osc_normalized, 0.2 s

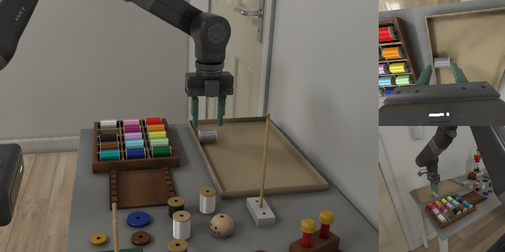R 630 21 59, 0 0 -100, 100 -5 0, 51. Base. Camera 357 -985 471, 20 90 -38, 98 -22 1

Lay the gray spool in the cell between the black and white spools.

[0.006, 0.001, -0.087, 0.000, 0.000, 0.000, 0.07, 0.000, 0.000, 0.000]
